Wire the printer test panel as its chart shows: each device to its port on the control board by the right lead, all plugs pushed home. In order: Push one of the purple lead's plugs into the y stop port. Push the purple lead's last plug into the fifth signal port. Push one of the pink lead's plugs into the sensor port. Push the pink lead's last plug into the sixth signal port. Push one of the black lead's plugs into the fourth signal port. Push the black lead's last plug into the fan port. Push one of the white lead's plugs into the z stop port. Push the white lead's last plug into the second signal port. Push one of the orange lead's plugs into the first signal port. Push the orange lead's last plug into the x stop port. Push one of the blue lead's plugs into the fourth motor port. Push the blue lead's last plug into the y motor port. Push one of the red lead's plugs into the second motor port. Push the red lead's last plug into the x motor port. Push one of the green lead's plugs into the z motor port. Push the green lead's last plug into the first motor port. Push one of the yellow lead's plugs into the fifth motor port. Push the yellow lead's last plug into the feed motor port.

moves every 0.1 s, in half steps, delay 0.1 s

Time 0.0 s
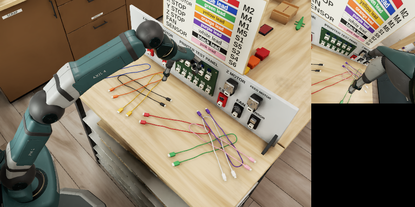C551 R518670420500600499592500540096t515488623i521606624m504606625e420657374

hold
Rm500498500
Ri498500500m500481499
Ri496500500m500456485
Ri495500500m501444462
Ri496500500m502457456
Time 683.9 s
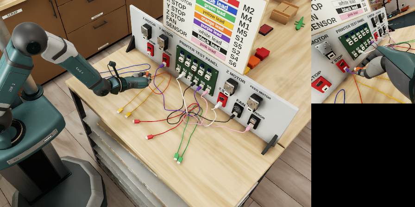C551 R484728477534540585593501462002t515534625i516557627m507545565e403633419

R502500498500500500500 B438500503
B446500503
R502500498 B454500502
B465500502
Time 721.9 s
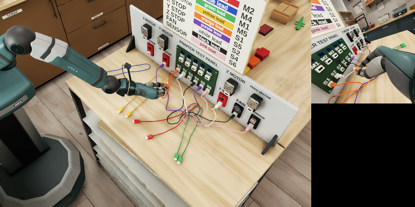C551 R506726454569539561566500425002t515534625i517556626m506544565e383651440

B464500499
R498498502 B453500499
B444500499
B439500498
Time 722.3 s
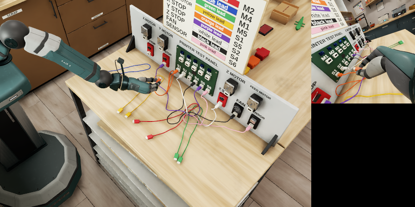C551 R496726463569539561566500425002t515534625i517556626m506544565e373651450

Rt502508498m500500501 B435500498
B433500498
B434500498
R498498500 B439500498
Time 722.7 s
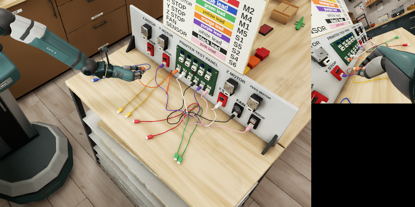C551 R478726482569539561566500425002t516534625i517556626m506544566e355651469

B445500499
B453500499
B464500499
B476500499
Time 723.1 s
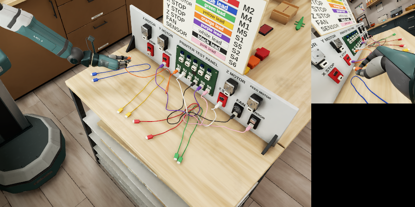C551 R461726498570539560565500424002t516534625i517556626m506544566e338651485

B489500500
hold
hold
hold
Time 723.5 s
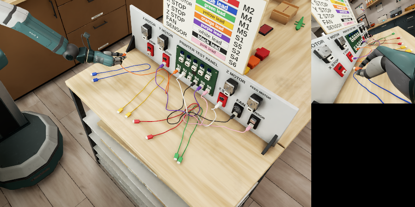C551 R457726502570539560565500424002t516534625i517556626m506544566e334651490

hold
R515508503501500504500
R536522506500498508500
R561536515499498513500
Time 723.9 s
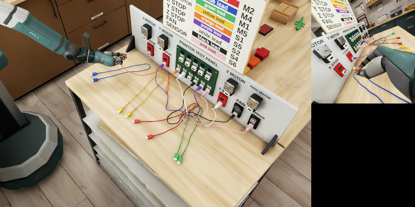C551 R457726502570539560565500424002t516534625i517556626m506544566e335652490

R576544522499496515500t501509497
R576544529498496511500t501510497i501491497m500500499
R564538533499496506500t501512496i501489496m500501498
R545524529500496502500i501488496
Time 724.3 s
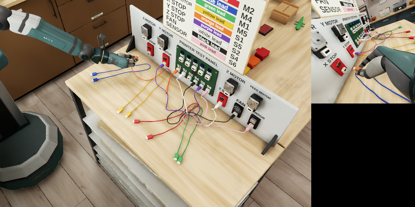C551 R470734507564546561567505426002t516534625i517556626m506544566e343667492

R531512522t501514496i502487495m500501498
R524504515500498498500t501515496i502486495
R519502514t501511497i502490496
R512500508t500508498i501493498
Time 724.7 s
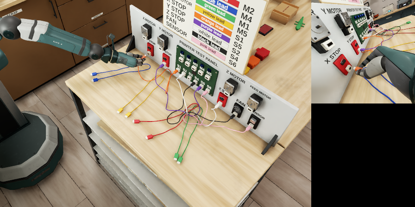C551 R480739513562547563569506428002t516534625i516555626m506545564e346679494

R505500503500500500500m500499501
R500498500m500499502
hold
hold
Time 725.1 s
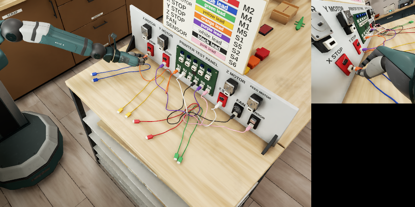C551 R481739515562547563569506428002t516534625i516556626m506544565e347682495

hold
R502498502497498497500
R505500505492496493500
R505502505492496493500
R503500503495498495500
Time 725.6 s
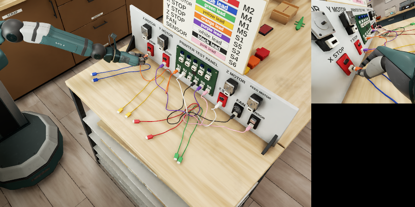C551 R482739515562547563571502429002t516534625i516556626m506544565e347682495

R502498502497498497500
R502500502
hold
R502500502
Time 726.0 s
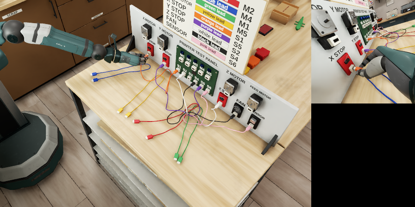C551 R483739516562547563571499430002t516534625i516556626m506544565e347684495

hold
hold
Ri502491497
Rt501509497i502490496
